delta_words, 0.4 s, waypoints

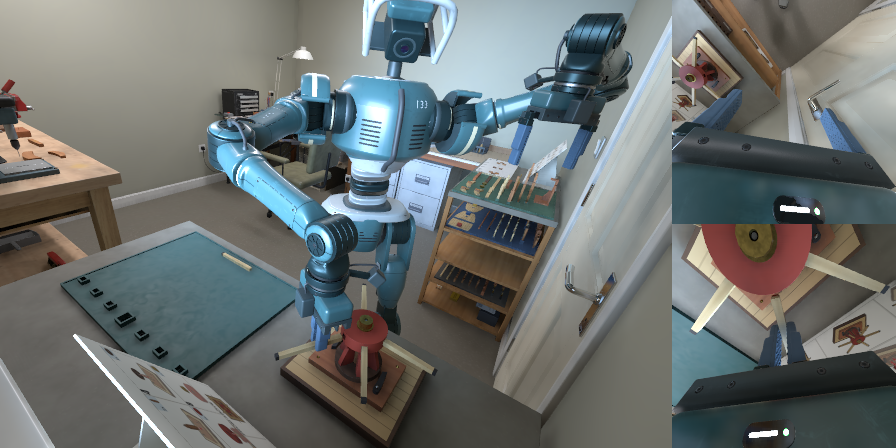R 16 437 395, -1 100 -1, 43 0 -90, 9. L 418 127 595, 0 100 0, 99 0 11, 110. Base. Camera 575, 5 46 89, 99 -10 0

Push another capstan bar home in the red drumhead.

R right 10 away 5 tipaway 0 close 1 L right 0
